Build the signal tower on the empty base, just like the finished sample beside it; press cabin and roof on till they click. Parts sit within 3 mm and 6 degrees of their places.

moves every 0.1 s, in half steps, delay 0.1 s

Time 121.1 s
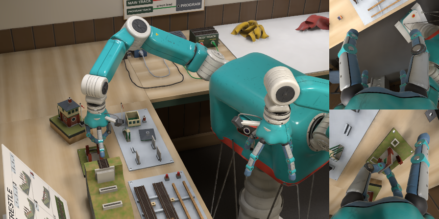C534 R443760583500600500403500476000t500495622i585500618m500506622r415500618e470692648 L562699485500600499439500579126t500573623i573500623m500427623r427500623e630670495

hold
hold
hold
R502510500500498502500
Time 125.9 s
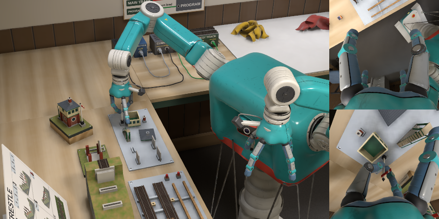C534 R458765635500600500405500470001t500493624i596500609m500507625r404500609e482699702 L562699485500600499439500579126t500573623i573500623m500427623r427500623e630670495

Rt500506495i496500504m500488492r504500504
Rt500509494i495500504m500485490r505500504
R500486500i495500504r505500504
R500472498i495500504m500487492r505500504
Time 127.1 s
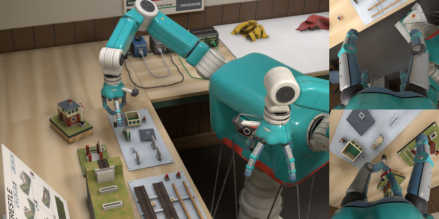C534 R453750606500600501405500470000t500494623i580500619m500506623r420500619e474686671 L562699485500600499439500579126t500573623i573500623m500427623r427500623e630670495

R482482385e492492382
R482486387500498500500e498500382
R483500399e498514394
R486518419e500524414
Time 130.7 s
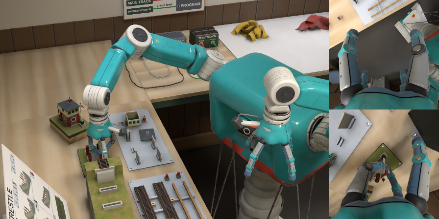C534 R446761571502600501405502469005t500490623i576500622m500509623r423500622e471694637 L562699485500600499439500579126t500573623i573500623m500427623r427500623e630670495

R508432504i514500491r486500491e516468501
R537430510504500502500i512500492r488500492
R567442521506500504500i509500493r491500494
R594476527506500504500i507500495r493500495
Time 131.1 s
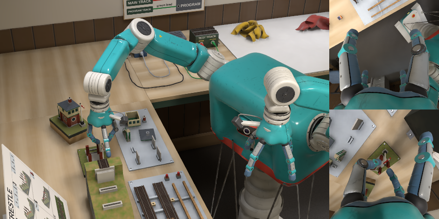C534 R451748572501600502405501469022t500482623i591500613m500517623r409500613e475685640 L562699485500600499439500579126t500573623i573500623m500427623r427500623e630670495

R610514532508500504500e518464529
R616532534510500503500i503500497e519468519
R616534534508500504500r498500498e518472509
R604536531508500502500e516480499
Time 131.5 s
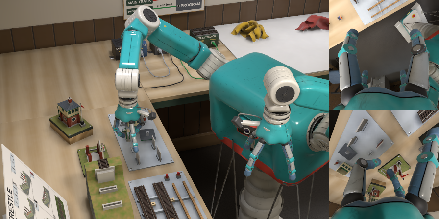C534 R475751579497600508405500469023t500482623i595500610m500518623r405500609e479678645 L562699485500600499439500579126t500573623i573500623m500427623r427500623e630670495

R592538527506500502500i501500499
R567546519504500502500
R541550512
R518544507502500500500
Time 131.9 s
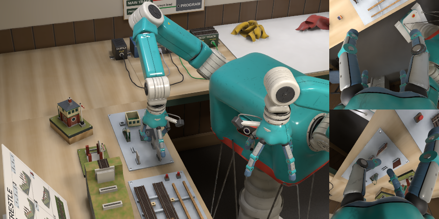C534 R492761584495599512405499469023t500482623i596500609m500518623r404500608e481677642 L562699485500600499439500579126t500573623i573500623m500427623r427500623e630670495

R508532504
R504514500
hold
R500498500
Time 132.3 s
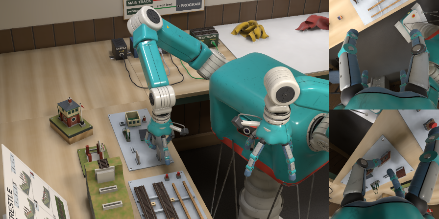C534 R493767585495599513405500469023t500482623i596500608m500518623r404500608e480679640 L562699485500600499439500579126t500573623i573500623m500427623r427500623e630670495

hold
hold
hold
R500508504t500504500m500495500
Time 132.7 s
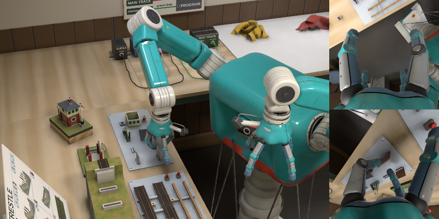C534 R493767585496599513405500469023t500482623i596500608m500518623r404500608e480679640 L562699485500600499439500579126t500573623i573500623m500427623r427500623e630670495

R500520506
R502524504t500504500m500495500
R502518502t500504501m500494500
R502508502t500504501m500494500
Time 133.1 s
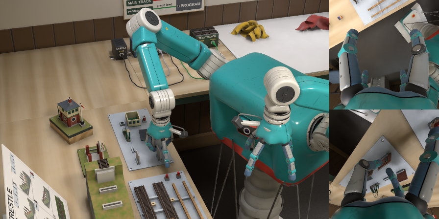C534 R493771585496599513405500469014t500486623i596500608m500513623r404500608e479681638 L562699485500600499439500579126t500573623i573500623m500427623r427500623e630670495

R502502502500502500500t500505500m500494500
Rt500506499m500494499
Rt500506499m500494499
Rt500505500m500495500
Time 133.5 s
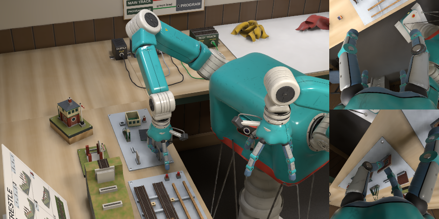C534 R493772585496599513405500470002t500492623i596500608m500507623r404500608e479681638 L562699485500600499439500579126t500573623i573500623m500427623r427500623e630670495

Rt500501499m500496498
Rt500505496i498500502m500490493r503500502
Rt500509493i495500504m500484489r505500504
R500496500t500511493m500484489r505500504
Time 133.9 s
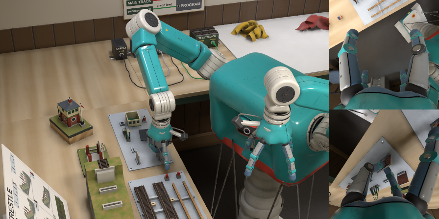C534 R493772585496599513405500470000t500493623i595500609m500505623r405500610e479681638 L562699485500600499439500579126t500573623i573500623m500427623r427500623e630670495

R500486500i495500504r505500504e506490502
R500472500500496500500i495500504r505500504
R492454500500476500500i495500504m500485491r505500504
R478444499500454500500i494500504r506500504
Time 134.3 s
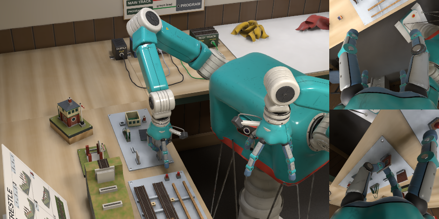C534 R493768585495599513406500467000t500493622i589500614m500505622r411500614e480679640 L562699485500600499439500579126t500573623i573500623m500427623r427500623e630670495

R456450498500432500500i494500504r506500504
R440462497500416500500i494500504r506500503e484512535
R434472495500408500500i494500503r506500503e482518533
R434478495500406500500i495500503r506500503e482522531
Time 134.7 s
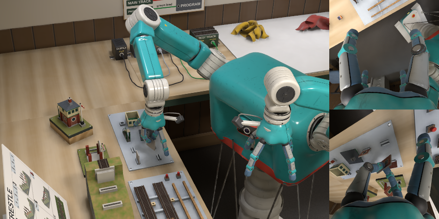C534 R482759584490599508436500423000t500493622i583500618m500505623r418500618e477681648 L562699485500600499439500579126t500573623i573500623m500427623r427500623e630670495

R438482497502404500500i496500502r505500503e482524531
R440482497502404500500i496500502r505500502e481524529
R442482497500404500500e483524529
R442484497500406500500
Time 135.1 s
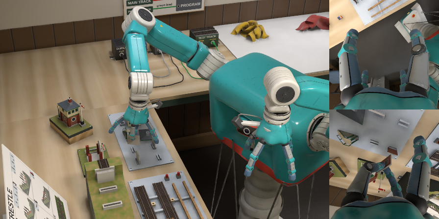C534 R468755583487599500501500400000t500493622i578500621m500505623r424500621e473686655 L562699485500600499439500579126t500573623i573500623m500427623r427500623e630670495

R444486497500406500500
R444484495500404500500
R442482497500404500500e489522511
R440482497500404500500e490520505
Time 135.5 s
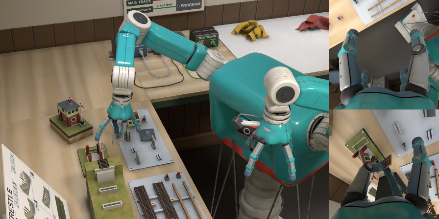C534 R456753582490599491566500424000t500493622i576500622m500505623r425500622e469692658 L562699485500600499439500579126t500573623i573500623m500427623r427500623e630670495

R440482495500406500500e488524495
R436484495500406500500e487528485
R436492495500412500500e489528477
R438502495498422502500
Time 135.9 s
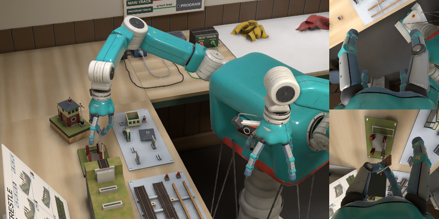C534 R442749581498599487599499483000t500493622i576500622m500505623r425500622e467698655 L562699485500600499439500579126t500573623i573500623m500427623r427500623e630670495

R454520496498436500500
R470536500500450500500
R486536499500468502500
R496526500500486502500
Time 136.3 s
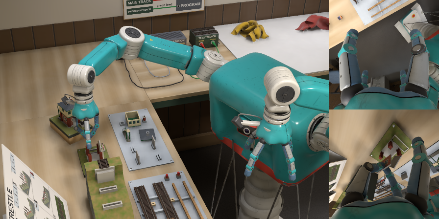C534 R433755580504599487596499526000t500493622i576500622m500505623r425500622e464705651 L562699485500600499439500579126t500573623i573500623m500427623r427500623e630670495

R502510502
R502502502
hold
hold
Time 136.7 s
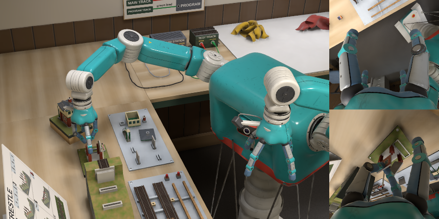C534 R433758580504599487596500530000t500493622i576500622m500505623r425500622e464706651 L562699485500600499439500579126t500573623i573500623m500427623r427500623e630670495

hold
hold
hold
R502498500500498500500
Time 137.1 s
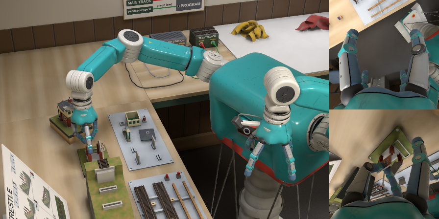C534 R433758580504599487596500529000t500493622i576500622m500505623r425500622e464706651 L562699485500600499439500579126t500573623i573500623m500427623r427500623e630670495

R502500500
R504502500
R502502502
R502502502
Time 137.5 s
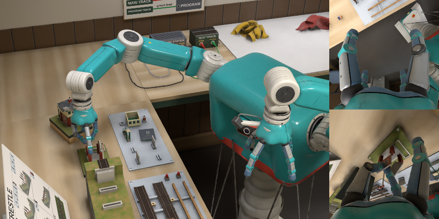C534 R433759579504599487595500530000t500493622i576500622m500505623r425500622e464706651 L562699485500600499439500579126t500573623i573500623m500427623r427500623e630670495

R502504502
R502504500
R500506502
R500504502
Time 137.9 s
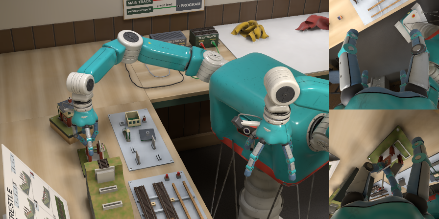C534 R433760579504599487595500530000t500493622i576500622m500505623r425500622e464707651 L562699485500600499439500579126t500573623i573500623m500427623r427500623e630670495

hold
R502498500
hold
hold
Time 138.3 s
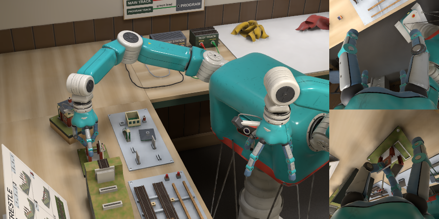C534 R433761579504599487595500530000t500493622i576500622m500505623r425500622e464707651 L562699485500600499439500579126t500573623i573500623m500427623r427500623e630670495

R502508502
R502520502e498506502
R500528502e498508502
R502528500e498510502
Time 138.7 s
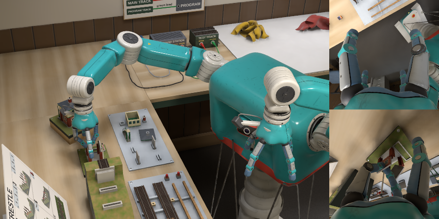C534 R433764580504599487595500530000t500493622i576500622m500505623r425500622e463708651 L562699485500600499439500579126t500573623i573500623m500427623r427500623e630670495

R502524500e498510500
R500516500
R500508502
hold
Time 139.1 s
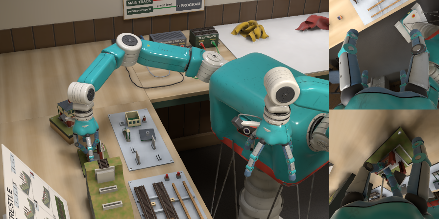C534 R433769579504599487595500530000t500494622i576500622m500505623r425500622e463710651 L562699485500600500439500579126t500573623i573500623m500427623r427500623e630670495

hold
hold
R500496500t500505497m500492495
R500494500t500499500m500499500
Rt500498500m500501500
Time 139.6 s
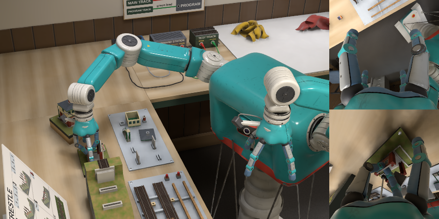C534 R433770580504599487595500530000t500493622i576500622m500505623r425500622e463710651 L562699485500600499439500579126t500573623i573500623m500427623r427500623e630670495

R502490500t500497500m500502500
R502480500t500497500m500503499
R502468502t500492500i506500497m500509499r494500497
R502450502t500486501i512500493m500516500r489500495
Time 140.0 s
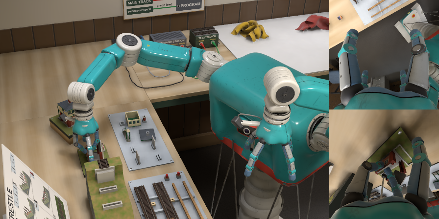C534 R433767579504599487595500530005t500490623i576500622m500508623r425500622e463708651 L562699485500600499439500579126t500573623i573500623m500427623r427500623e630670495

R504432506i513500492r485500492
R521426523502498502500i511500493r489500493e511460521
R540432546506496504500t500497500i510500493r490500492
R560464567508496504500r492500494
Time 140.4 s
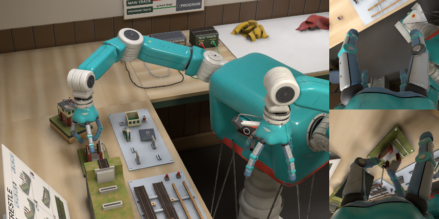C534 R436754583503599488595501531032t500477624i591500613m500522623r411500614e466701656 L562699485500600500439500579126t500573623i573500623m500427623r427500623e630670495

R572500582508496502500i504500496r495500496
R577518588510496501500r497500498e517492591
R577520586510496501500i503500497r499500499e520492583
R572524578508496502500e522496575
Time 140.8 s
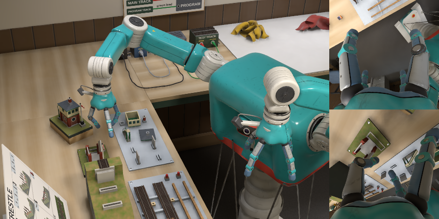C534 R451754600501600495594501534034t500476623i593500611m500523623r404500609e469699676 L562699485500600499439500579126t500573623i573500623m500427623r427500623e630670495

R560532567506496502500i503500497
R543542548506496500500i503500497
R526544529504498500500i503500497
R513538515
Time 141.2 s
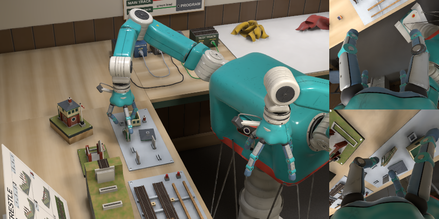C534 R462762613500600499593500537034t500476623i593500611m500523623r404500609e471701685 L562699485500600499439500579126t500573623i573500623m500427623r427500623e630670495

R506528506
R504516502
hold
hold
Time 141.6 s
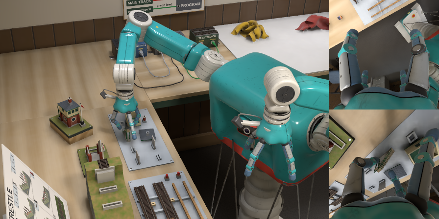C534 R463767614500600500593500536034t500476623i593500611m500523623r404500609e471702685 L562699485500600499439500579126t500573623i573500623m500427623r427500623e630670495

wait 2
R500508502t500509500i503500497m500491500
R500518502500502500500t500506499m500495499
R500522500500504500500t500506498i502500498m500492497r502500502
R500516500t500505500i503500497m500495500r499500500
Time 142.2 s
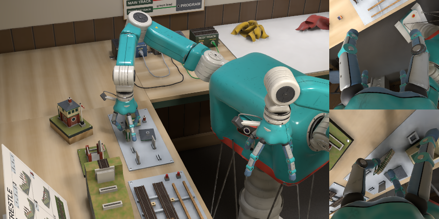C534 R463770614500600500594500535023t500482623i593500611m500518623r404500609e470703685 L562699485500600499439500579126t500573623i573500623m500427623r427500623e630670495

R500508500500502500500m500497501
Rm500498501
Rt500502500m500498500
R502496502t500504498i503500497m500494497r500500499
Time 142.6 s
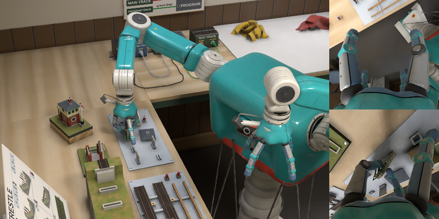C534 R463772614500600500594500534014t500487623i593500612m500514623r405500609e470703685 L562699485500600499439500579126t500573623i573500623m500427623r427500623e630670495

Rt500502500i504500497m500497500r499500499
Rt500502499m500497499r499500499
Rt500505498i502500498m500494497r500500499
Rt500508495i498500502m500488493r503500502
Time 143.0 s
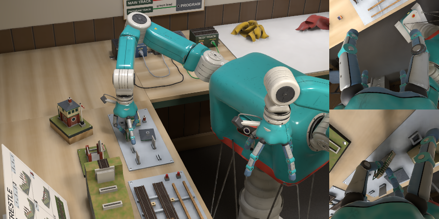C534 R463772614500600500594500534010t500489623i594500611m500512622r406500611e470703685 L562699485500600499439500579126t500573623i573500623m500427623r427500623e630670495

Ri495500504m500489494r505500504
Rt500508496i494500504r505500504
R500494500500502502500t500507497i495500504r503500502
R496480496500512502500i495500503r502500501
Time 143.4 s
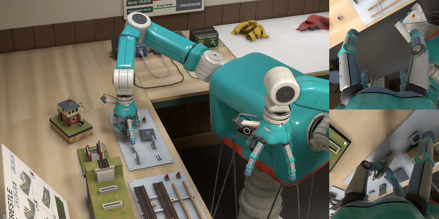C534 R463772614500600500594500534008t500490622i587500616m500511622r413500616e470703685 L562699485500600499439500579126t500573623i573500623m500427623r427500623e630670495

R489464491500526500500i494500504
R475460477500552500500t500507496i496500502r503500502
R458466466500572500500i496500502r505500503e492484460
R450478459500586500500e489486450
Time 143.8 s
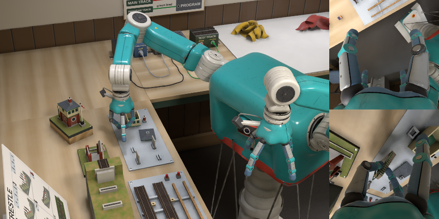C534 R457765609500600500600500499008t500490622i582500619m500511622r416500618e469701680 L562699485500600499439500579126t500573623i573500623m500427623r427500623e630670495

R450484457500592500500i496500502r502500501e487494451
R450488457500596502500i496500502r502500501e487498449
R450488459498594502500e491494448
R452490458498586502500i497500501r502500501e493496450
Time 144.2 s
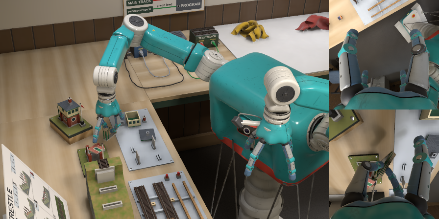C534 R446763600500600500576500435008t500490622i578500621m500511622r420500620e467700669 L562699485500600499439500579126t500573623i573500623m500427623r427500623e630670495

R454494460500578502500e493500448
R460506466500564500500e493506452
R467518474500550500500
R479524483500530502500
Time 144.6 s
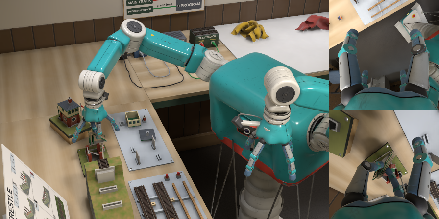C534 R437764592500600500537500407008t500490622i576500621m500511622r421500621e466701658 L562699485500600499439500579126t500573623i573500623m500427623r427500623e630670495

R492522492498514502500
hold
R500502502
hold
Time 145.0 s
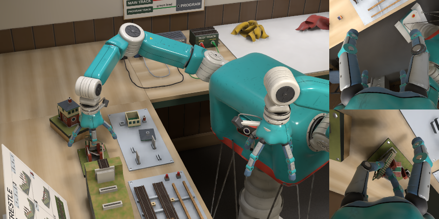C534 R436767591500600499531499405008t500490622i576500621m500511622r421500621e465702657 L562699485500600499439500579126t500573623i573500623m500427623r427500623e630670495

hold
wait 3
R502498502502500500500
R504498502506502500500
R504500502508504502500
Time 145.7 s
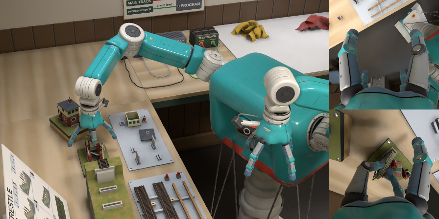C534 R436768591500600500531500405008t500490622i576500621m500511622r421500621e465702656 L562699485500600499439500579126t500573623i573500623m500427623r427500623e630670495

R502504500504502502500
R500504500
R500504502
R502504502
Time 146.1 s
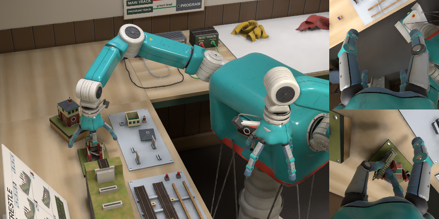C534 R436769591499600503529503404008t500490622i576500621m500511622r421500621e465703655 L562699485500600499439500579126t500573623i573500623m500427623r427500623e630670495

R502506502
hold
hold
hold
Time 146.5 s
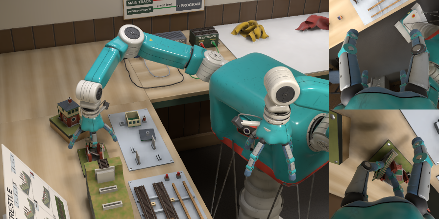C534 R436770591499600503529503404007t500490622i576500621m500511622r421500621e465703655 L562699485500600499439500579126t500573623i573500623m500427623r427500623e630670495

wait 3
R502500500
hold
R500500502
hold
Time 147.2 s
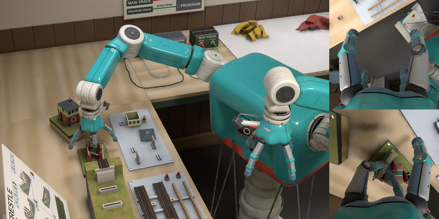C534 R436771591499600503529503404007t500490622i576500621m500511622r421500621e465703655 L562699485500600499439500579126t500573623i573500623m500427623r427500623e630670495

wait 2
Rt500504498m500495497
Rt500501500m500499500
Rt500498500m500501500
Rt500497500m500503500
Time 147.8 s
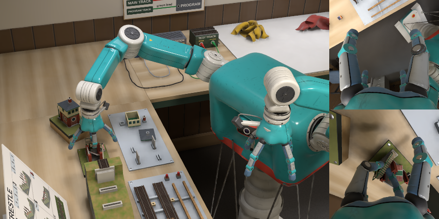C534 R436771591499600503529503404009t500489623i576500621m500512622r421500621e465703655 L562699485500600499439500579126t500573623i573500623m500427623r427500623e630670495

R502498500t500496500m500504500
Rt500494500i506500497m500506500r495500497
Rt500494501i513500493m500505501r490500494
Ri514500492r489500493
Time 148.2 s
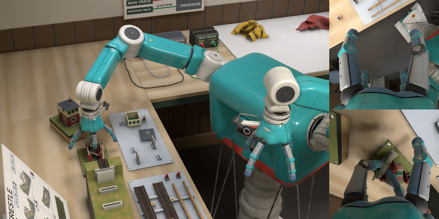C534 R436771591499600503529503404019t500484623i579500620m500516622r419500620e465703655 L562699485500600499439500579126t500573623i573500623m500427623r427500623e630670495

Ri513500491m500502501r490500493
Rt500499500i509500493r493500494
Rt500499500i506500495r494500495
Ri504500497m500501500r495500496
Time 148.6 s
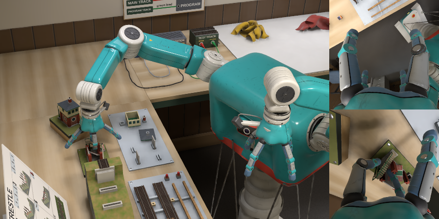C534 R436771591499600503529503404024t500481623i593500611m500519623r408500612e465703655 L562699485500600499439500579126t500573623i573500623m500427623r427500623e630670495

R502494502
R502492502
R500484500
R500474500
